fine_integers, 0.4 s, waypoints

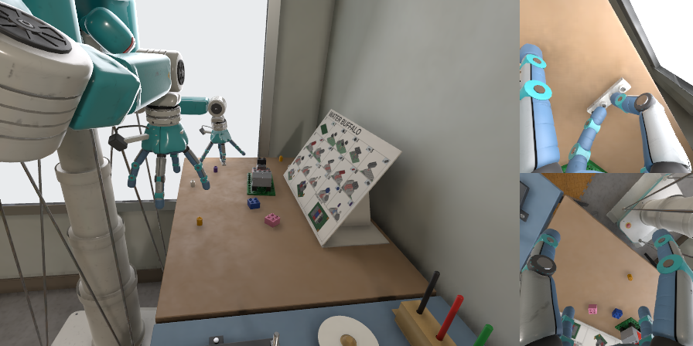R 272 -201 203, 0 1 -100, 0 100 1, 126, tips 0 -73 123, 72 0 123, 0 72 123, -72 0 123. L 344 382 22, 11 2 -99, -25 97 0, 12, tips 0 16 123, 88 0 115, 0 -9 124, -88 0 115. Base. Camera 410 -724 478, 7 90 -42, 100 -5 6
27242,-20068,20333,9,31412,145,12610,0,-7256,12322,7238,0,12328,0,7238,12327,-7239,0,12327,34367,38179,2182,-3904,30088,141,1151,0,1586,12345,8797,0,11541,0,-904,12363,-8824,0,11525,0,0,0

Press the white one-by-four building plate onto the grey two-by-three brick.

27233,-20073,20347,10,31414,145,12610,0,-7253,12323,7235,0,12329,0,7235,12329,-7235,0,12329,34102,38214,3088,-3921,30112,170,0,0,170,11596,8494,0,11769,0,1287,10987,-8625,0,11693,-1,0,-1
